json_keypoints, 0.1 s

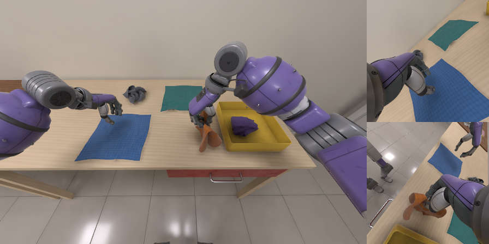R 463 -81 958, 0 -34 -94, 0 94 -34, 0, tips 16 42 122, 22 56 124, 5 57 124, -13 53 122. L 520 279 934, 1 0 -100, -99 17 -1, 34, tips 15 -22 124, 21 -71 125, 4 -72 125, -12 -72 122. Base. Head 0 48. Camera 172 0 1291, 67 0 -74, 0 -100 0
{"right": {"points": [462.6, -39.7, 1070.7, 462.8, -90.0, 961.3, 462.8, -71.2, 954.5], "thumb": [15.9, 41.9, 122.1], "index": [21.5, 56.5, 124.4], "middle": [4.7, 56.9, 124.5], "ring": [-12.9, 53.3, 121.9]}, "left": {"points": [519.5, 278.9, 1053.6, 493.4, 283.4, 933.5, 547.0, 274.3, 933.8], "thumb": [14.9, -22.1, 124.1], "index": [21.3, -71.1, 125.1], "middle": [4.3, -71.8, 125.0], "ring": [-12.4, -71.6, 121.6]}, "base": [0.0, 0.0, 0.000], "head": [0.002, 0.837]}

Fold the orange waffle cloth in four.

{"right": {"points": [460.6, -33.0, 1065.1, 460.8, -85.2, 956.6, 460.8, -66.5, 949.4], "thumb": [16.4, 51.1, 118.8], "index": [20.8, 48.6, 121.4], "middle": [3.9, 54.5, 123.2], "ring": [-12.8, 53.8, 121.7]}, "left": {"points": [519.7, 279.0, 1053.5, 493.6, 283.5, 933.3, 547.3, 274.4, 933.7], "thumb": [15.5, -22.0, 124.1], "index": [21.2, -71.2, 125.1], "middle": [4.3, -71.9, 124.9], "ring": [-12.3, -71.1, 121.6]}}
